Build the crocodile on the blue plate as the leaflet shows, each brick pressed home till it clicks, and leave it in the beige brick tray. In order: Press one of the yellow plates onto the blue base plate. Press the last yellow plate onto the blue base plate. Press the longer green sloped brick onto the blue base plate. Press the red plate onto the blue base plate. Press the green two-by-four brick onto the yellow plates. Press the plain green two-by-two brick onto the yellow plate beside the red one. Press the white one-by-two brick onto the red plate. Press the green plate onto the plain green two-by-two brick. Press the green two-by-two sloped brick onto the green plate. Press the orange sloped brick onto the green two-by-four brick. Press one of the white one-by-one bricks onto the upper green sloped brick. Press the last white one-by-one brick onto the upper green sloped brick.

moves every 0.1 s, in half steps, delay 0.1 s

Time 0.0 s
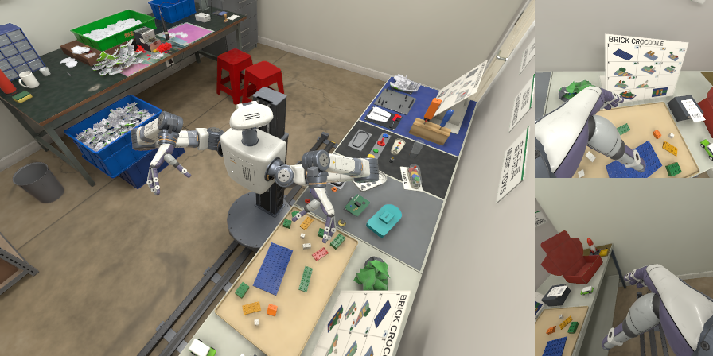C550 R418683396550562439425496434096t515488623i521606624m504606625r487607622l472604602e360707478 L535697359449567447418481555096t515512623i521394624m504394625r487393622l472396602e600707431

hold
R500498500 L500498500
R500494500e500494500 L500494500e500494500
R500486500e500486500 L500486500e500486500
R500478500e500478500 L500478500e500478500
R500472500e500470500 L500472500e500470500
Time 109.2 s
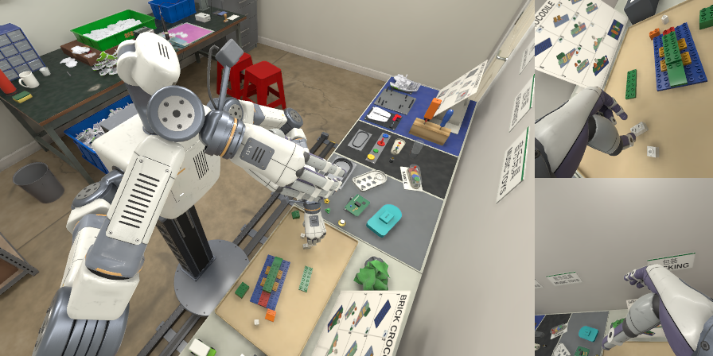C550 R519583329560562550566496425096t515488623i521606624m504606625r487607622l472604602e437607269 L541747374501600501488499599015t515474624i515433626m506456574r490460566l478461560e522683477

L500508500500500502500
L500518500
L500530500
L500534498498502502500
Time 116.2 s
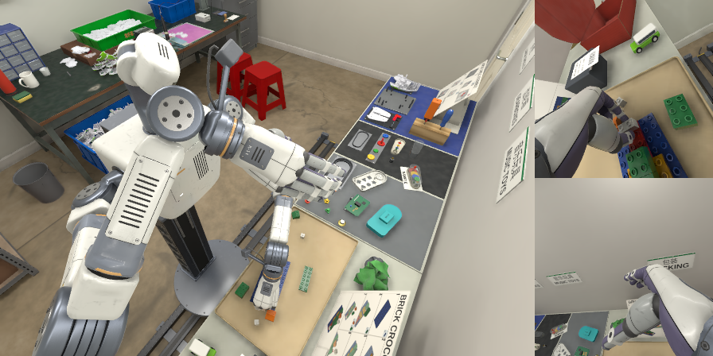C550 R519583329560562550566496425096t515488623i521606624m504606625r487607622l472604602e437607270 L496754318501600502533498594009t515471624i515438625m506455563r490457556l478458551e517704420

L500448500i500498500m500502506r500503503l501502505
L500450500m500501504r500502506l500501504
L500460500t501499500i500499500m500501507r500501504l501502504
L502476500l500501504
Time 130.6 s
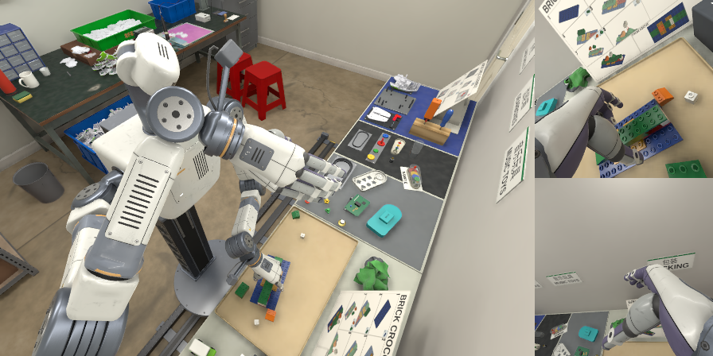C550 R519583328560562550566496425096t515488623i521606624m504606625r487607622l472604602e437607269 L502746332500600499407500538056t515502624i515407626m507457574r490460566l478461560e485720422

L532486589484530509500t500488500i500510500
L536492596482534509500t500488500i500512500e551468653
L538498598482536511500t500494500i500506500e556448662
L538500598482536513500t501489499i501509499m500500499r500500499l501500499e558428660
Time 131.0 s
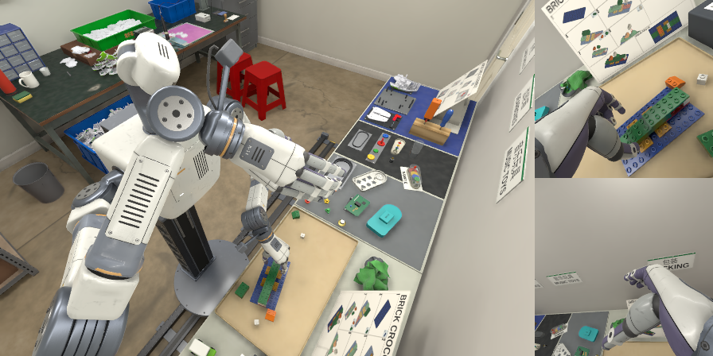C550 R519583329560562550566496425096t515488623i521606624m504606625r487607622l472604602e437607269 L508744348493599489417500555035t515488625i515421626m507457574r490460566l478461560e492718444

L536500597483536515500t500498500i500502500m500500501r499500500l501500500
L536500597485536516500t500497500
L538500598485536516500t500494499i500508499m499500500r500500499
L538500596485536516500t501480496i502521495m500500497r500500497l500500498
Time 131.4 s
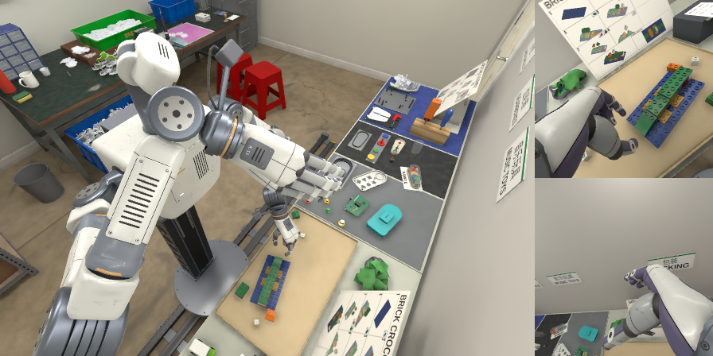C550 R519583329560562550566496425096t515488623i521606624m504606625r487607622l472604602e437607269 L514743366480596482432500574028t515483624i515425625m506457574r490460566l479461560e504702473

L537502594487534516500t500499500i500499500m500499500r501500500l499500500
L534502587489532516500t499506501m500500501r500500501l500500501e559360561
L533500579491528517500l500500501e550378537
L533500569491524515500t500505501
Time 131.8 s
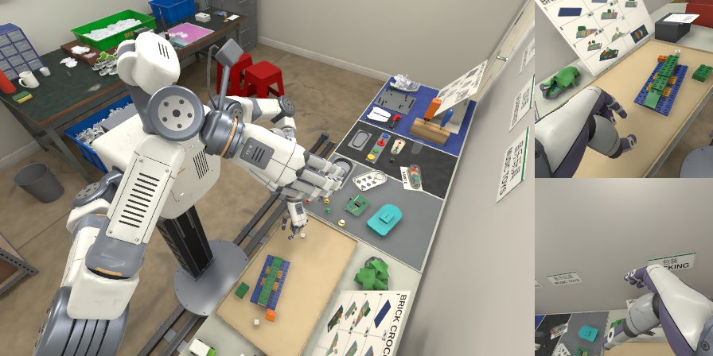C550 R519583329560562550566496425096t515488623i521606624m504606625r487607622l472604602e437607269 L520744383467592481450500587023t515479624i515427625m506456574r490460566l478461560e514677490

L528500562494520513500
L525504565493524515500e493474517
L528504576495528517500e485492516
L531504580493532519500
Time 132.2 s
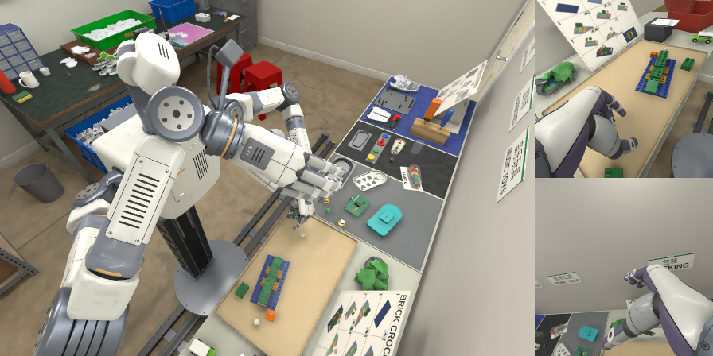C550 R519583329560562550566496425096t515488623i521606624m504606625r487607622l472604602e437607270 L526744395456588484464499593027t515482625i515425625m506457574r490460566l478461560e518663494

L533504581493532519500
L529510568493528515500
L520520548496520511500
L509522528499514508500
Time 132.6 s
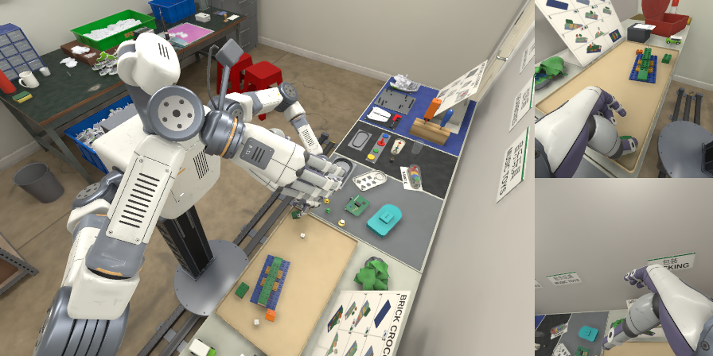C550 R519583329560562550566496425096t515488623i521606624m504606625r487607622l472604602e437607270 L532745410444582490482500598027t515482625i515425625m506457574r490460566l478461560e516664495

L502514513
hold
hold
hold
L502508500
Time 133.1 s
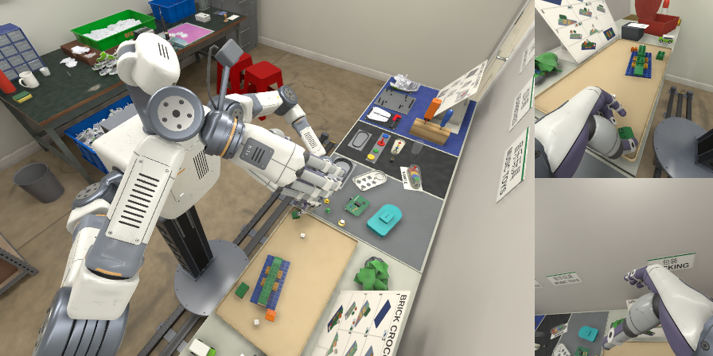C550 R519583329560562550566496425096t515488623i521606624m504606625r487607622l472604602e437607270 L533747412441581492486500599027t515482625i515425625m506457574r490460566l478461560e516667494

L502518500
L502530500
L502534500
L500536500
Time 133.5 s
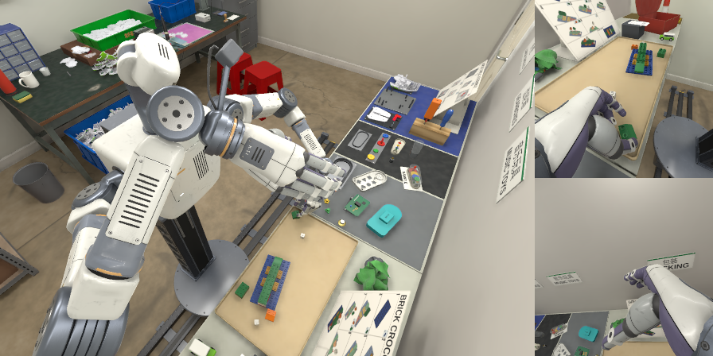C550 R519583329560562550566496425096t515488623i521606624m504606625r487607622l472604602e437607270 L533751412441581492486500599027t515482625i515425625m506457574r490460566l478461560e516670493

L500534500t500493500i500505500
L500528500
L500520500t500493500i500505500
Lt500494500i500505500
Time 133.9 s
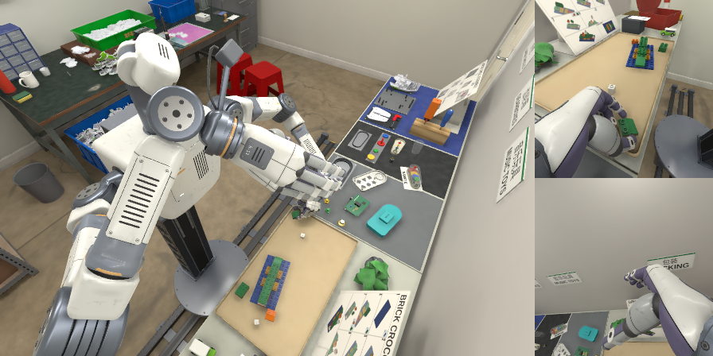C550 R519583329560562550566496425096t515488623i521606624m504606625r487607622l472604602e437607270 L533757413441581492486500599019t515476625i515429625m506457574r490460566l478461560e515674491

Lt500495500i500505500
Lt500499500i500501500
Lt501493498i501507498m500500499r500500499l501500499
Lt501486496i502514496m500500497r500500497l501500497
Lt501481494i502519495
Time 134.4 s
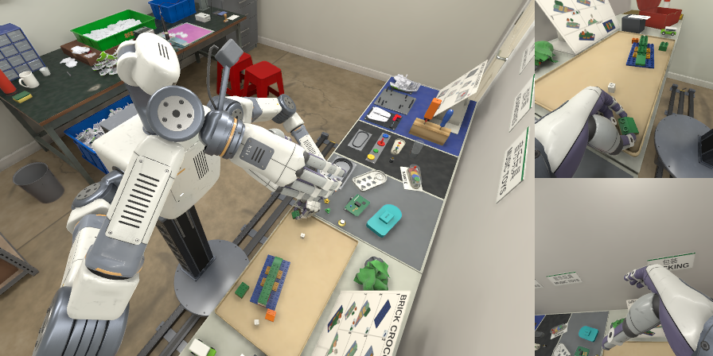C550 R519583329560562550566496425096t515488623i521606624m504606625r487607622l472604602e437607270 L533758413442581492486500599015t515474625i516431625m506457574r490460566l479461559e515675490

Lm500500497r500500497
L500490500t501481495i502518495m500500497r500500497l501500497
L500472500t502482495m500500497
L497448491498496500500m500500497r500500497
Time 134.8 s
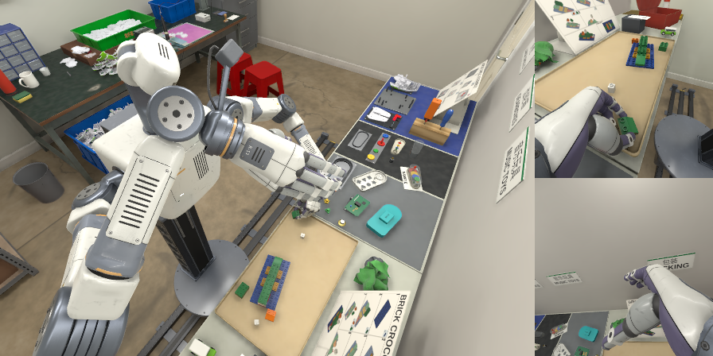C550 R519583329560562550566496425096t515488623i521606624m504606625r487607622l472604602e437607270 L533757413442581492486500599014t515472624i515431625m506457570r490460562l479461556e515675491

L490430474498490500500m500500497r500499497l500500498
L479428448500480500500
L467442419502470500500m500500497r500499497l500499498
L460464400500460500500e508484499
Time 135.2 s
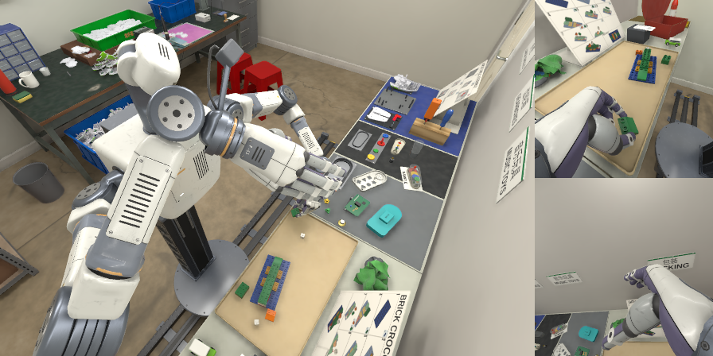C550 R519583329560562550566496425096t515488623i521606624m504606625r487607622l472604602e437607270 L531745406443581487478500598014t515472624i515432625m506457566r490459559l479461553e516667494

L456484389500456500500
L459494398500458500500m500499498r499499499l500499499
L465498411498464500500
L470498426498470500500
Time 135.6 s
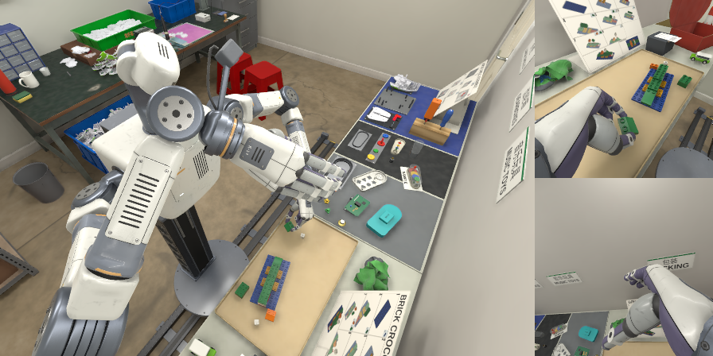C550 R519583329560562550566496425096t515488623i521606624m504606625r487607622l472604602e437607269 L523742389447581475456499590014t515472624i515432625m506456564r490459557l479460552e518667493

L471498430498472500500m500499499r500498499l500499499e488556478
L468500426500472500500e466586476
L469500422500468500500
L466502413500464500500
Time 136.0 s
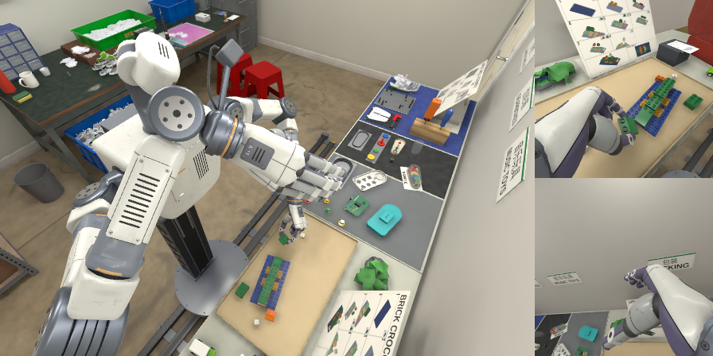C550 R519583329560562550566496425096t515488623i521606624m504606625r487607622l472604602e437607269 L516741372454581464438500579015t515472624i515432625m506455562r490457556l478458551e516677489

L464500403500458500500
L460502392500456500500
L458502387500454498500
L456504389500456498500
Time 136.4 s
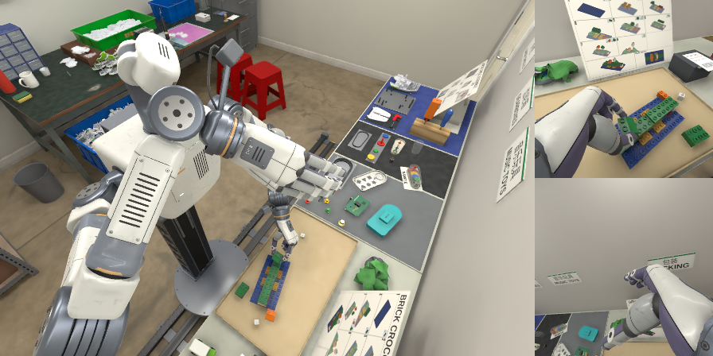C550 R519583329560562550566496425096t515488623i521606624m504606625r487607622l472604602e437607270 L509741353464580453420500560015t515472624i515432625m506455562r490457556l478458551e499702476

L457506397502458498500e378584370
L464514417502466500500
L477522443500478498500
L487526469500488498500
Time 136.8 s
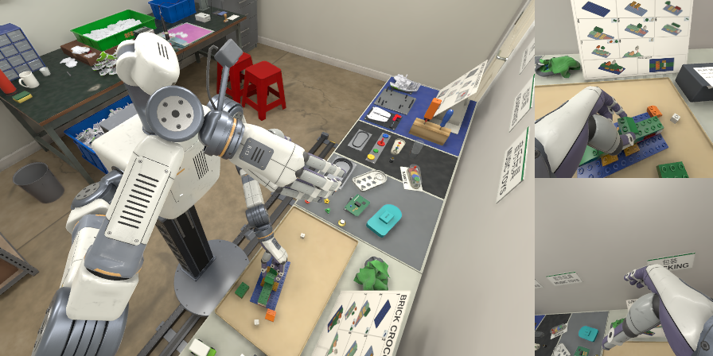C550 R519583328560562550566496425096t515488623i521606624m504606625r487607622l472604602e437607270 L502743335477581446407499538015t515472624i515432625m506455562r490457556l478458551e476719454

hold
hold
L502500500
hold
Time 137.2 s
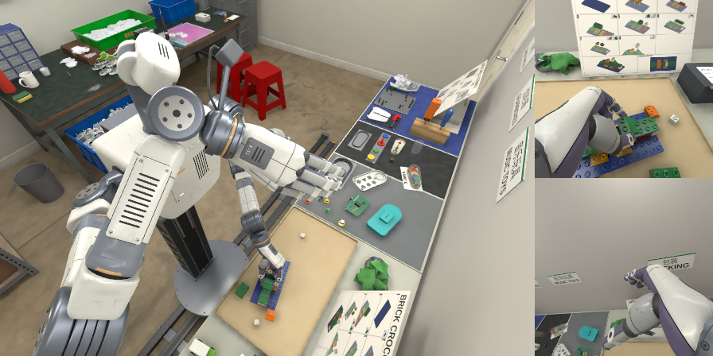C550 R519583329560562550566496425096t515488623i521606624m504606625r487607622l472604602e437607269 L501746333480581445406500535015t515472624i515432625m506455562r490457556l478458551e471721449

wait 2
L500500500t500486496i502515496
L498502500498500500500t500495499i501506499
L498504500t501500500i500501500
L498506502498498498500t500499500i500501500
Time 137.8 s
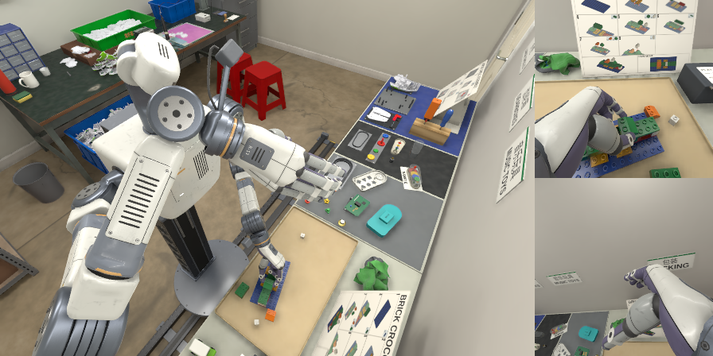C550 R519583329560562550566496425096t515488623i521606624m504606625r487607622l472604602e437607269 L501746333480581445406500535015t515473624i515431625m506455562r490457556l478458551e471721449

L500506502t500499500i500501500
L500508500i500501500
L500508500t501494499i501506499m500502512r500503510l501503509
L500508500t502481495i503519495m500502510r500503508l501502507
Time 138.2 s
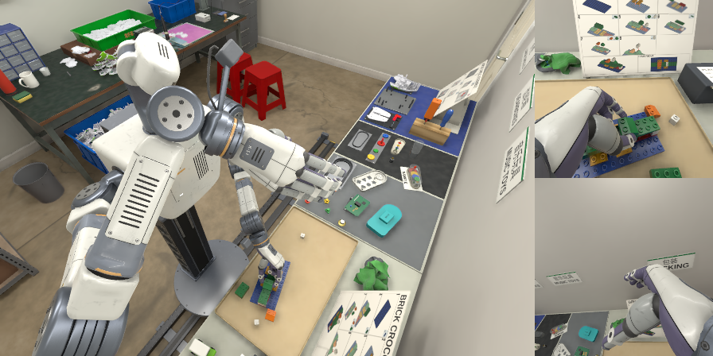C550 R519583329560562550566496425096t515488623i521606624m504606625r487607622l472604602e437607269 L501747333481581444406501534017t515475625i515430626m506455562r490457556l478458551e470721449

L500508500t503469489i505530489m500501505r500501504l501501504
L500510500t504464485i506535485m500500497r500500497l501499498
L500514500502500502500i505534485m500500497r500500497
L500518502m500500497r500500497l500500498
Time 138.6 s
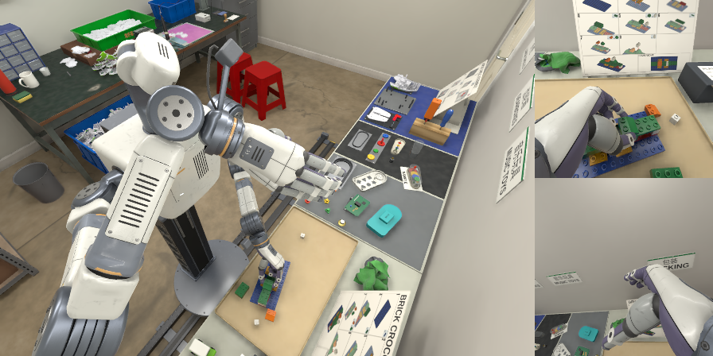C550 R519583329560562550566496425096t515488623i521606624m504606625r487607622l472604602e437607269 L501748333481580444406502534013t516473624i516433625m506457570r490459562l479460556e469721449

L500520502504500501500m500500497r500499497l500500498
L500524502504500501500l500500498
L500524502506500501500m500500497r500499497l500499498
L500528502
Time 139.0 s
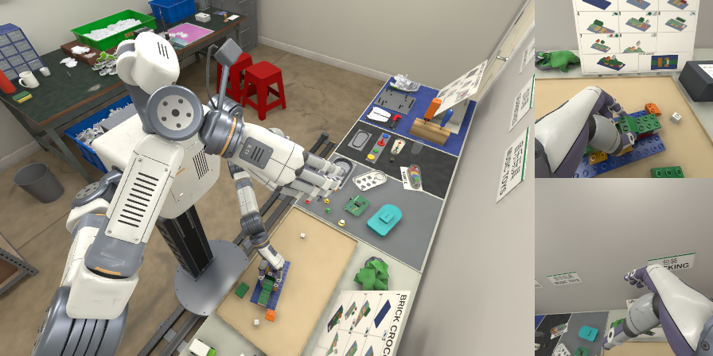C550 R519583329560562550566496425096t515488623i521606624m504606625r487607622l472604602e437607269 L501749333481581444406501534013t517472624i516432625m506457566r490459558l479460553e469721450

L500532502
L499536504506500503500m500499499r500499499l500499499
L502502498502500500500
L501500496504500501500
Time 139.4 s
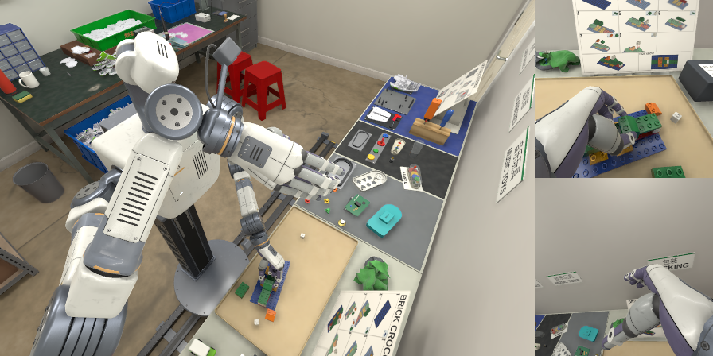C550 R518583329560562550566496425096t515488623i521606624m504606625r487607622l472604602e437607269 L501749333481580444406501534013t518472624i517433625m506457564r490458557l478459552e469721450

hold
hold
L500504500
hold
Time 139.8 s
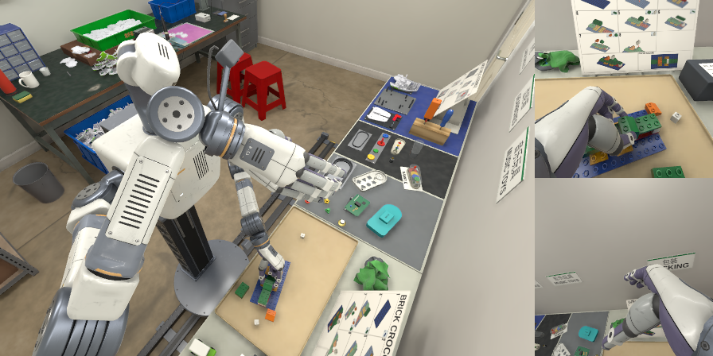C550 R519583329560562550566496425096t515488623i521606624m504606625r487607622l472604602e437607269 L501749333480581445406501535013t517472624i516433625m506456563r490458556l478458551e469721449

L500502500504500503500t502476492i503523492
Lt500494499i500506499
L498500500t500502500i500499500
L498500500t500503500i500497500
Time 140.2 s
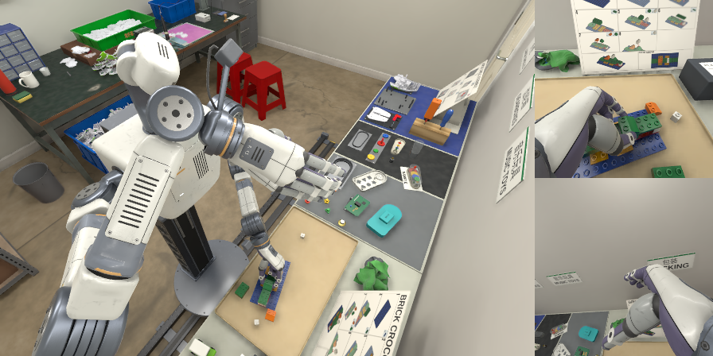C550 R519583329560562550566496425096t515488623i521606624m504606625r487607622l472604602e437607269 L501749333480582446406500535014t517473624i516432625m506456563r490458556l478458551e470721449

L498496500t500508500i500494500m500500501r500500501l500500501
L500480500t499507500i500494500m500501505r500500503l501502503
L499466494502500498500t498507500i499494500m500500506r500501503l500501503e513500486
L501462480513498496500i499498500m500500506r500502507l501502505e531502461
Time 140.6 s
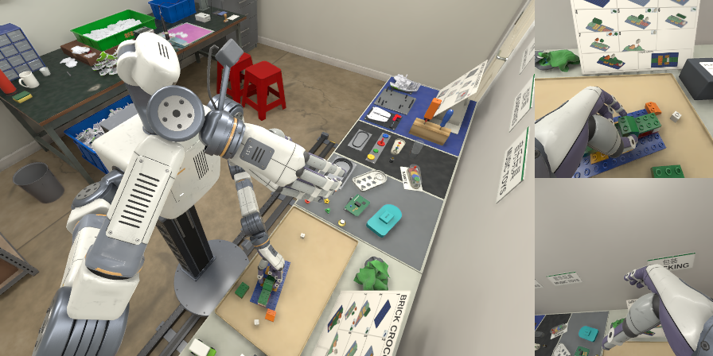C550 R519583329560562550566496425096t515488623i521606624m504606625r487607622l472604602e437607269 L501748333480582446406499535024t517479625i516426626m506456565r490458557l478459552e470721448

L502468464524498492500t499501500m500500506l500500503e550504431
L504478450532500491500i500501500l500500503e563502407
L505488444537500488500m500500503r500500502l500500502e561496395
L504494442539500488500r500500502e542490387
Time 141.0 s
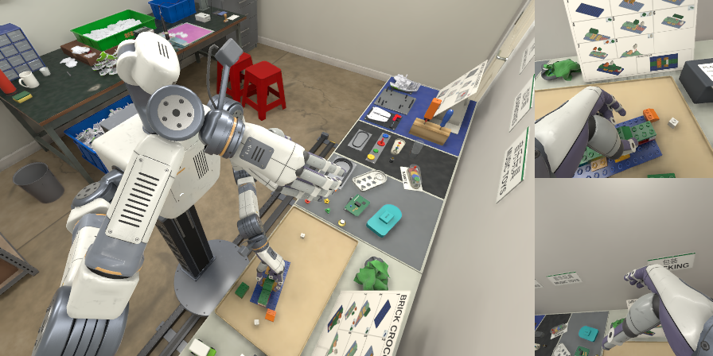C550 R519583329560562550566496425096t515488623i521606624m504606625r487607622l472604602e437607269 L501742328484589457406499534027t515482624i515424626m506457573r490460564l478460557e477722438

L504496442539498486500e524484384
L502498441539498488500m500500501l500500501e518478383
L502502441537498488500e527470391
L501510445534500490500e537464403
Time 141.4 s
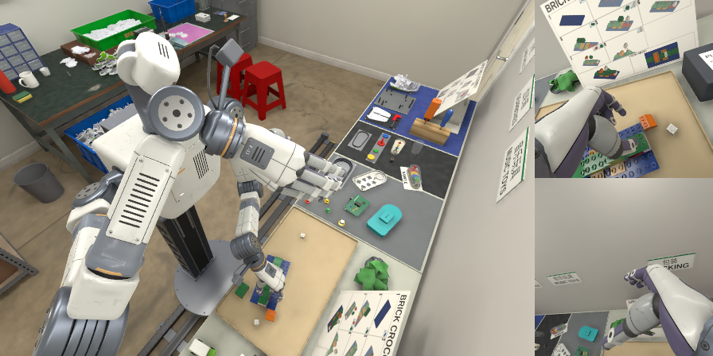C550 R519583329560562550566496425096t515488623i521606624m504606625r487607622l472604602e437607269 L502741318492598480405499533027t515482624i515424626m506457574r490460566l478460559e483719416

L504516454530500491500l501501501e538462419
L503526470521500494500e536468445
L503530482513500496500e528476468
L501522494e518488489
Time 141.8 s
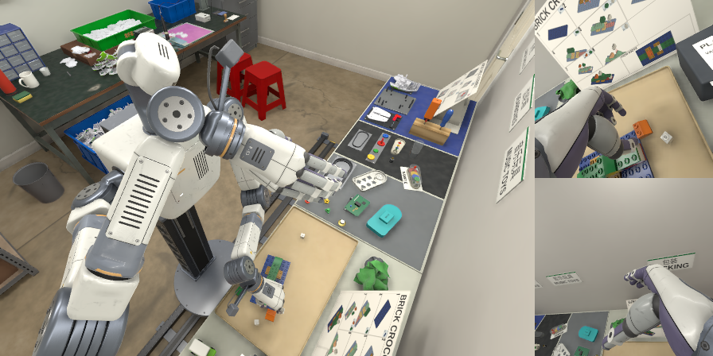C550 R519583328560562550566496425096t515488623i521606624m504606625r487607622l472604602e437607270 L503744310498600499405499532027t515482624i515424626m506457574r490460566l479461560e489712400

L500508498
hold
hold
L500508500
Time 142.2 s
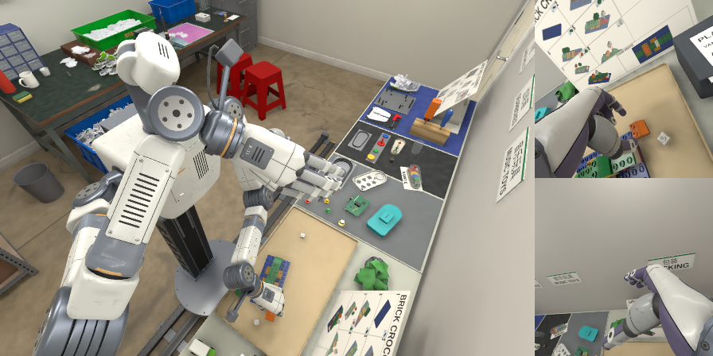C550 R519583329560562550566496425096t515488623i521606624m504606625r487607622l472604602e437607269 L503747309499600501405499532027t515482624i515424626m506457574r490460566l479461560e492711398

L500518500498502500500e511498504
L500528500498502498500e523494506
L502534500498502498500e530490505
L500536500e528488501
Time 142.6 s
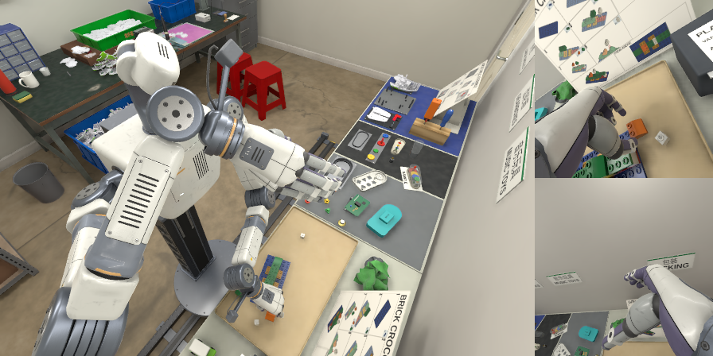C550 R519583329560562550566496425096t515488623i521606624m504606625r487607622l472604602e437607269 L503751309500600501406500533027t515482624i515424626m506457574r490460566l479461560e493710399

L500534500t500495500i500506500e526488500
L500526500e521488497
L500520500t500495500i500506500e514492498
L502512500t500496500i500506500e508496499
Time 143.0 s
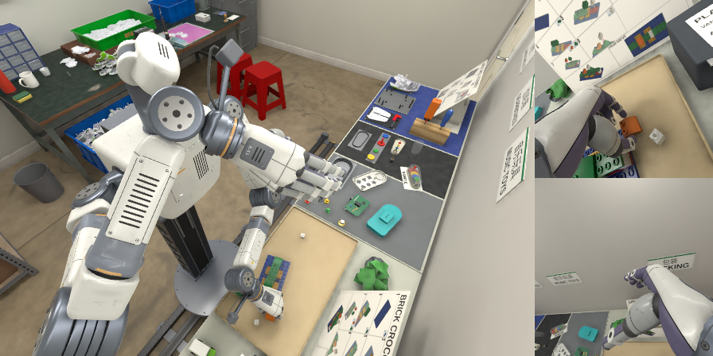C550 R519583329560562550566496425096t515488623i521606624m504606625r487607622l472604602e437607269 L503757309500600500406500533021t515478625i515429626m506457574r490460566l479461560e498708399

L500506500t500496500i500506500e504498499
Lt500496500i500506500
Lt500496499i500505499
Lt500490497i501511496m500500497r500500498l500500498
Lt501483495i503518494r500500497l500500497
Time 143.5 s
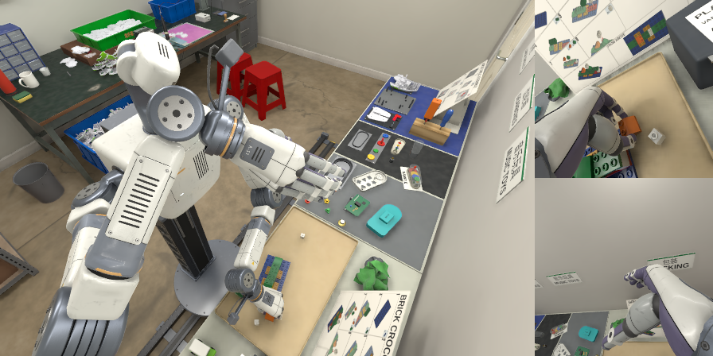C550 R519583329560562550566496425096t515488623i521606624m504606625r487607622l472604602e437607269 L503758309500600500406500533017t515476625i515432626m506457574r490460566l479461560e499708399

Lt501481495i503518494m500500497l501500497
L500490500t502481495m500500497r500500497l501500497
L500472500m500500497r500500497e523486494
L500446500m500500497l500500497e536476492
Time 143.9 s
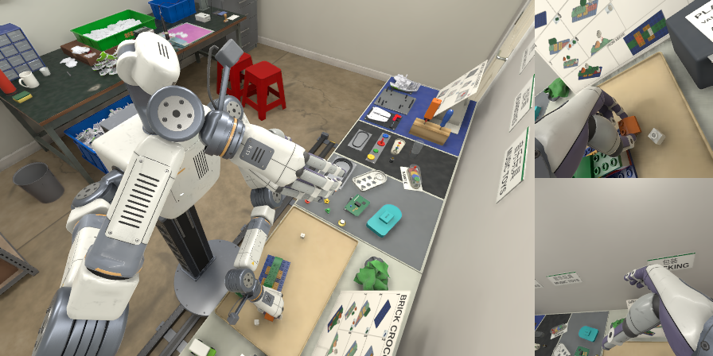C550 R519583329560562550566496425096t515488623i521606624m504606625r487607622l472604602e437607269 L503757309500600500406500533015t515475624i516434625m507456571r491460563l479461557e499708399

L502422500500504500500m500500497r499500497e538474492
L499418504500514500500e534480502
L500434512500528500500m500500497r500499497l500499498
L501462518502538500500
